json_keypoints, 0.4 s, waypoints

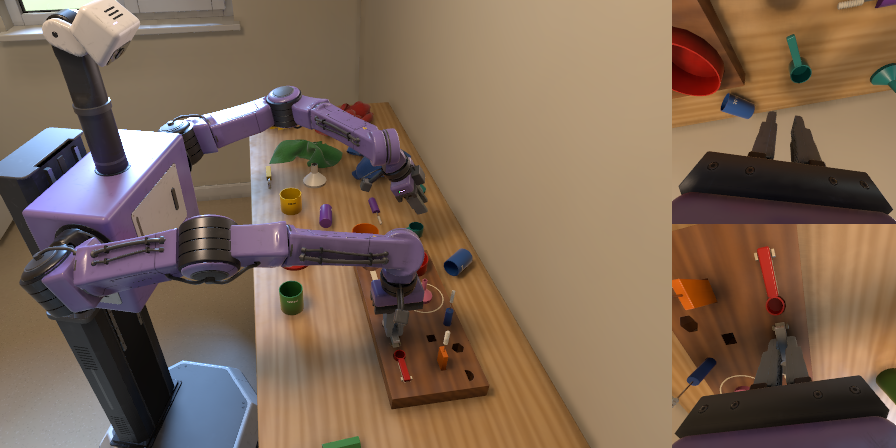R 642 -92 61, 0 0 -100, -95 -31 0, 12. L 682 254 134, 48 21 -85, -4 97 22, 23. Base. Camera 634 -765 844, -13 78 -61, 99 16 0
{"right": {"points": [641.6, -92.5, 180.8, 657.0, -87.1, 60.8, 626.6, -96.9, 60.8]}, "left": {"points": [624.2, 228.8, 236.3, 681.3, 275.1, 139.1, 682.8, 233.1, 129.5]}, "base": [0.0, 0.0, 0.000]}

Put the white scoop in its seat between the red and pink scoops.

{"right": {"points": [642.1, -93.1, 167.5, 651.9, -89.6, 47.5, 632.9, -95.7, 47.4]}, "left": {"points": [624.2, 228.8, 236.3, 681.3, 275.2, 139.1, 682.9, 233.2, 129.5]}}
